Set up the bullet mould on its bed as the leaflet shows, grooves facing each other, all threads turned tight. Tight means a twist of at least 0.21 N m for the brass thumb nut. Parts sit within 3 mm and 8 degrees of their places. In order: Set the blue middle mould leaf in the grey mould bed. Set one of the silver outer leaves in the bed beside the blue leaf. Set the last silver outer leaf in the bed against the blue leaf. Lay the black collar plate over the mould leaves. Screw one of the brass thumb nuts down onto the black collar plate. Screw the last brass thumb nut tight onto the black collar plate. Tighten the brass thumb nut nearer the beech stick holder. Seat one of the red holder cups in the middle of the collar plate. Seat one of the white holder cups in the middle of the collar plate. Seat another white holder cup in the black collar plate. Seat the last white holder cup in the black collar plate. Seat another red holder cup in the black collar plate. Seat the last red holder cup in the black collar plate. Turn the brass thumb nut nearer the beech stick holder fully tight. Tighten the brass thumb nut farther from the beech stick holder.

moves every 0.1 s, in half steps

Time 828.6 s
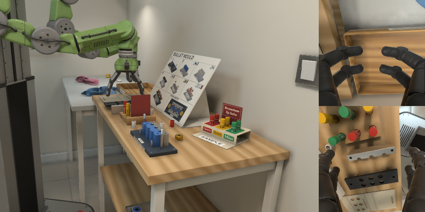C516 R467566530500600499403500477126t518426647i518574647m482574647r482426647e398512495 L464576656500600500470500595028t518522630i518478630m482477630r482522631e409525602

R492552539502466499500
R495538517502484499500
R497522505502494501500
R498510499
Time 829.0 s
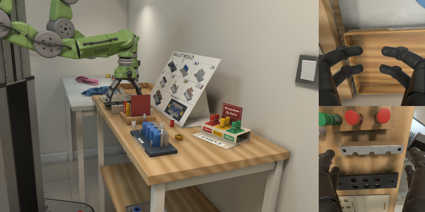C516 R466573534499600500407499465126t518426647i518574647m482574647r482426647e399515497 L464576656500600500470500595028t518522630i518478630m482477630r482522631e409525602

hold
R499498498501502498500
hold
hold
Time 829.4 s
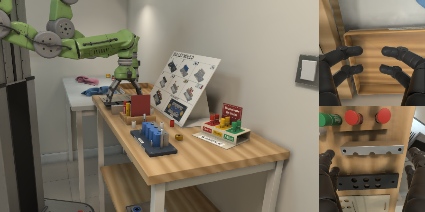C516 R466573534500600500406500465126t518426647i518574647m482574647r482426647e398515497 L464576656500600500470500595028t518522630i518478630m482477630r482522631e409525602

R499510498
R496520499
R496524499
R498522499t500503500i500497500m500497500r500503500
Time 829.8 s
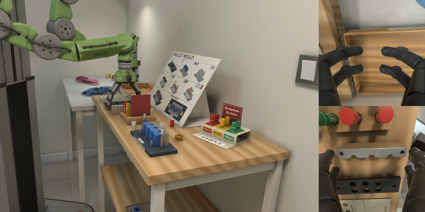C516 R466578534500600500406500465126t518426647i518574647m482574647r482426647e398517497 L464576656500600500470500595028t518522630i518478630m482477630r482522631e409525602

R498518499t500508500i500492500m500492500r500508500
R498514499t500507501i500496501m500496501r500504501
Rt500512503i500481504m500482504r500518504
R497504497t500523505i500462506m500465505r500535505
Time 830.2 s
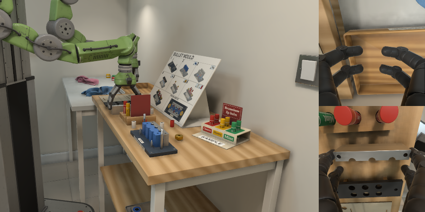C516 R466580534500600500406500465122t518431647i518570647m482566648r482434648e398518497 L464576656500600500470500595028t518522630i518478630m482477630r482522631e409525602

Rt500532504i500449502m500452501r500548501
Rm500462499r500538499
Rt500536501i500449499m500475495r500525495 Lt500500501i500500501m500500501
Rt500535501m500490497r500510497 Lt500506506i500494506m500495506r500506505
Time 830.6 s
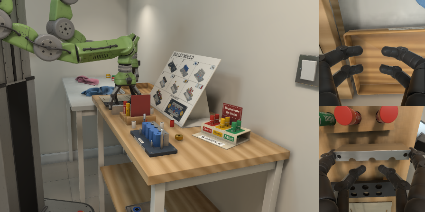C516 R466580534501600500406501465119t518433647i518568647m482518649r482482649e398518497 L464576656500600500470500595029t518522631i518478631m482477631r482522631e409525602

Rm500497498r500503498 Lt500518513i500478515m500479515r500522514
Rt500534502m500502500r500498500 Lt500537516i500460516m500460516r500540516
Lt500540511i500456510m500456510r500545510
Lt500529504
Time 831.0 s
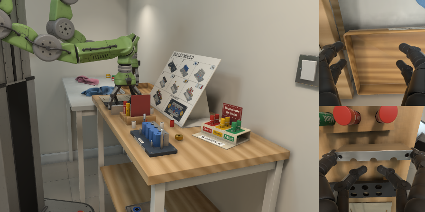C516 R466580534501600500406501465120t518434646i518570646m482518648r482482648e398518497 L464576656500600500470500595110t518562648i518435648m482435648r482565648e409525602

Lt500518499i500484499m500484499
Li500495499m500495499r500505499
hold
Rt500529503i500451502m500505501r500495501 L499496498t500496500i500503500m500503500r500498500
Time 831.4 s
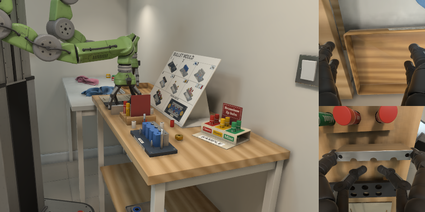C516 R466580534501600500406501465120t518434646i518570646m482518648r482482648e398518497 L464576656500600500470500595126t518574647i518426647m482426647r482574647e409525602

Rt500520504i500463504m500517503r500483503 L499490498t500489500i500508500m500508500r500492500
Rt500513503i500474504m500527503r500473503 L499482498t500488500i500511500m500511500r500488500
Rt500508503i500480504m500528501r500472501 L498480499t500491499i500511499m500511499r500489499
Rt500507502i500485503m500524499r500476499 L499482498t500494499i500510499m500510499r500490499
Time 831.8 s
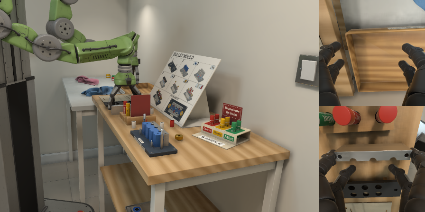C516 R466580534501600500406501465122t518432646i518570646m482545651r482455651e398518497 L464573656500600500470500595105t518560647i518439647m482439647r482561647e409524602

Rt500506502i500489503m500517498r500483498 L498488499t500495500i500511500m500511500r500489500
Rt500505502i500492502m500513498r500487498 Lt500495500i500512500m500512500r500488500
R499498498i500493502m500510498r500490498 Lt500494500i500512500m500512500r500487500
R499494498t500504501i500494501m500508498r500492498 Lt500493500i500512500m500512500r500488500
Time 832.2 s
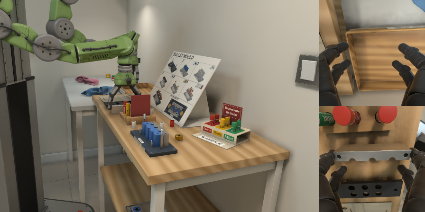C516 R466580534501600500406501465123t518431647i518570646m482560649r482440649e398518497 L464572656500600500470500595085t518553647i518453647m482453647r482547647e409523602

R499488498t500505501i500493502m500503499r500497499 Lt500492500i500512500m500512500r500488500
R498482499t500508502i500488503m500496501r500504501 Lt500492500i500512500m500512500r500488500
R495476503t500513503i500480504m500487502r500513502 Lt500492500i500512500m500512500r500488500
R494472509t500519503i500471504m500478502r500522502 Lt500491500i500512500m500512500r500488500
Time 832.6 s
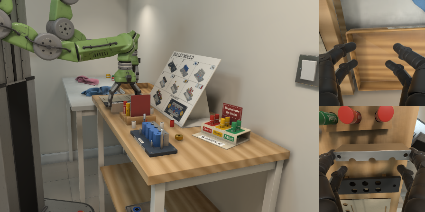C516 R466577535500600500406500465120t518432647i518569646m482555649r482445649e398517497 L464572656500600500470500595062t518544647i518466647m482466647r482534647e409523602

R489480520t500521503i500468504m500478501r500522501 Lt500491500i500512500m500512500r500488500
R482494528t500520503 L497498497t500488500i500512500m500512500r500489500
R486508523t500516503i500474504m500498501r500502501 Lt500488500i500505500m500505500r500495500
R493516511t500511502i500481504m500510500r500490500 Lt500488500i500505500m500505500r500495500
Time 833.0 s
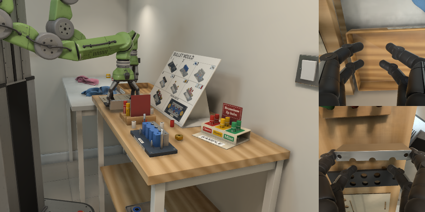C516 R464576539500600500406500465120t518433647i518569646m482538650r482462650e398517498 L464572656500600500470500595039t518532647i518477647m482477647r482523647e409523602

R496512501t500508502i500486504m500516500r500484500 Lt500491500i500501500m500501500r500499500
Rt500506502i500489503m500516499r500484499 Lt500494498i500513496m500513496r500487496
Rt500505501i500491502m500514498r500486498 Lt500498500i500501500m500501500r500499500
Rt500504501i500493502m500510498r500490498 Lt500497499i500504499m500504499r500496499
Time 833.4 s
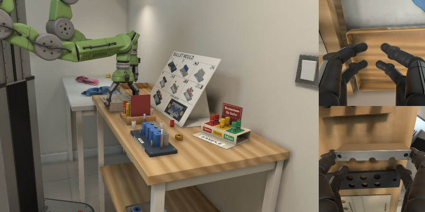C516 R463578540500600500406500465122t518431646i518570646m482557650r482443650e398517498 L464572656500600500470500595023t518523646i518484645m482484645r482517645e409523602

Rt500504501i500494502m500508498r500492498 Lt500490498i500510497m500510497r500490497
Ri500493502m500504499r500496499 L498498499t500500501i500498501m500498501r500502501
R499500498t500508502i500488503m500497501r500503501 Lt500501501i500495501m500495501r500505501
R499500496t500512503i500481504m500488502r500512502 Lr500509503
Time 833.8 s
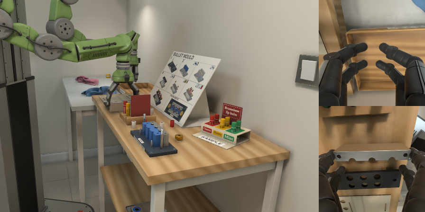C516 R463578540500600500406500465121t518432647i518569647m482561649r482439649e398518498 L464572656500600500470500595022t518520646i518483646m482483646r482517646e409523602

Rt500519503i500472504m500478502r500522502 Li500495501m500495501r500505501
Rt500523503i500464503m500474501r500526501
Rt500523503m500480500r500520500
Rt500520503i500469504m500493500r500507500
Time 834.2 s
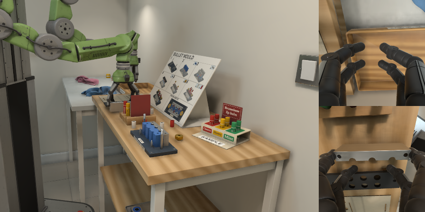C516 R464578539500600500406500465119t518433647i518568647m482535650r482465650e398518498 L464572656500600500470500595025t518521646i518480646m482480646r482520647e409523602

R497500497t500512502i500480503m500512500r500488500
R497502497t500509502i500485503m500519500r500481500
R499504498t500507502i500489503m500520499r500480499
R498504499t500505502i500491503m500515498r500485498
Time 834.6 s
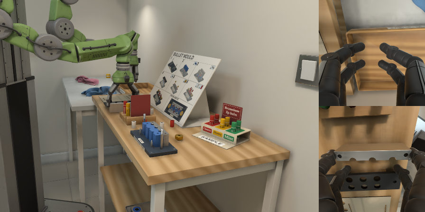C516 R463579539500600500406500465122t518431646i518570646m482553650r482447650e398518498 L464572656500600500470500595025t518521646i518480646m482480646r482521647e409523602

R498506499t500505502i500493502m500511498r500489498
R498506499t500504501i500494502m500508498r500492498
Ri500494501m500506498r500494498
R497502497t500507501i500489502m500498500r500502500
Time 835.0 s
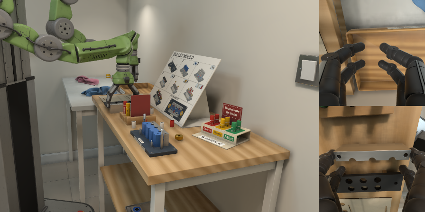C516 R464580539501600500406501465122t518431646i518570646m482563648r482437648e398518498 L464572656500600500470500595025t518521646i518480646m482480646r482521647e409523602

Rt500511503i500482504m500490502r500510502
Rt500517503i500473504m500480502r500520502
Rt500518503i500472504m500481502r500519502
R496502499t500509502i500486503m500496500r500504500
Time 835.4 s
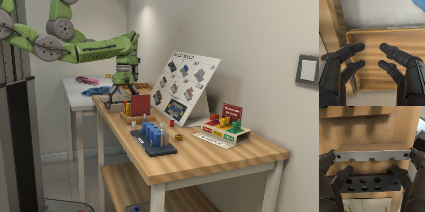C516 R463580539500600500406500465120t518432647i518568646m482545650r482455650e398518498 L464572656500600500470500595025t518521646i518480646m482480646r482521647e409523602

Rt500499500i500501500m500513499r500487499
Rt500498500i500502500m500516499r500484499
Rt500498500i500502500m500513499r500487499
Rt500499500i500502500m500507499r500493499
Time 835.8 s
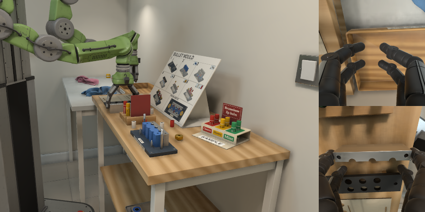C516 R463581539500600500406500465126t518429646i518571646m482560649r482440649e398519498 L464572656500600500470500595025t518521646i518480646m482480646r482521647e409523602

Rt500498500i500502500m500505499r500495499
R499498498t500495500i500503500m500509499r500491499
Rt500497500m500510498r500490498
Rm500509498r500491498
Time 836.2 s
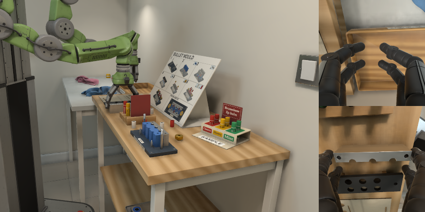C516 R463581539500600500406500465126t518425646i518575646m482569648r482431648e398519498 L464572656500600500470500595025t518521646i518480646m482480646r482521647e409523602

Ri500499501
Ri500499501m500503499r500497499
hold
R498494499
R499482498t500501501m500501500r500499500
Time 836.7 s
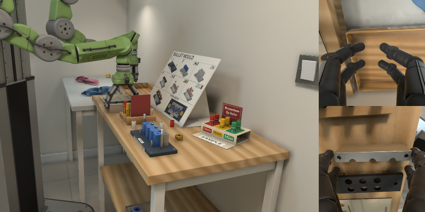C516 R463580539500600500406500465126t518425646i518574647m482573647r482427647e398518498 L464572656500600500470500595025t518521646i518480646m482480646r482521647e409523602

R497470497
R498460499
R498464499
R498476499
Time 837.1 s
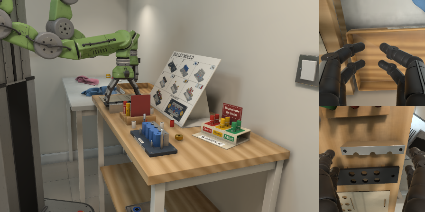C516 R463574539500600500406501465126t518426647i518574647m482574647r482426647e398516498 L464572656500600500470500595025t518521646i518480646m482480646r482521647e409523602

R499488498
hold
hold
hold
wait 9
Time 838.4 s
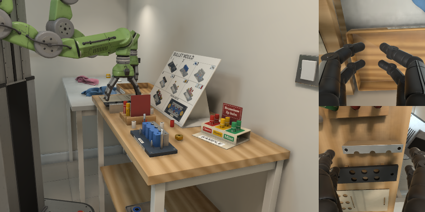C516 R463572539500600500406500465126t518426647i518574647m482574647r482426647e398515498 L464572656500600500470500595025t518521646i518480646m482480646r482521647e409523602

R499492498500510500500t500505500i500494500m500494500r500506500
R499484496500526500500t500511500i500489500m500489500r500511500
R500478494500548500500t500511500i500489500m500489500r500511500
R500478492500566500500t500509499i500490499m500490499r500510499
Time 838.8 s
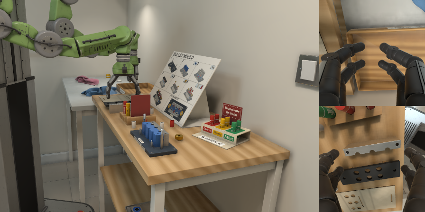C516 R464569539500600500401500485112t518436647i518564647m482564647r482436647e398515498 L464572656500600500470500595025t518521646i518480646m482480646r482521647e409523602

R500478492500580500500t500506499i500489499m500489499r500511499
R501478490500588500500t500505500i500489500m500489500r500511500
R501480490500590500500t500506500i500488500m500488500r500512500
R501482490500590500500t500507500i500487497m500487497r500513497
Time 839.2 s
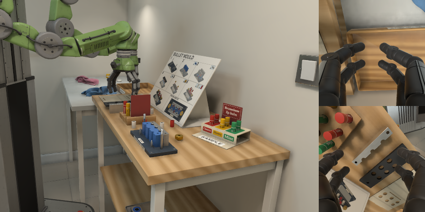C516 R464565537500600500411500546092t518443647i518552647m482551647r482449647e399516498 L464572656500600500470500595025t518521646i518480646m482480646r482521647e409523602

R501486490500584500500t500508500i500488494m500488494r500512494
R500490492500578500500t500508500i500487488m500488488r500512488
R500496494500564500500t500509499i500488487m500488487r500512487
R500502494500548500500t500509495i500489490m500489490r500511490
